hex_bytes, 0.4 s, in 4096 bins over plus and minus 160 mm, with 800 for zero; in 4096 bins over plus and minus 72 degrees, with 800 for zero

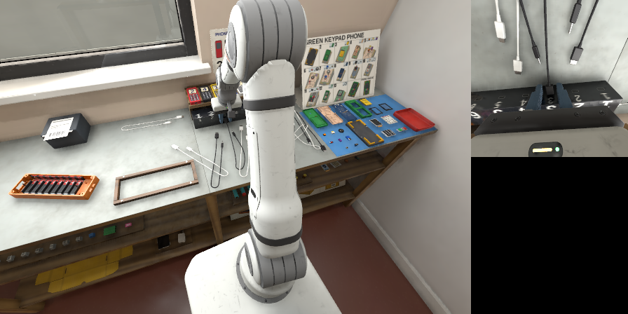R -43 533 656, -8 96 25, -96 0 -29, 28. Base. Camera 572, 0 77 64, 100 0 0

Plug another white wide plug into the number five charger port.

80E7B86A980F800837C67800800800
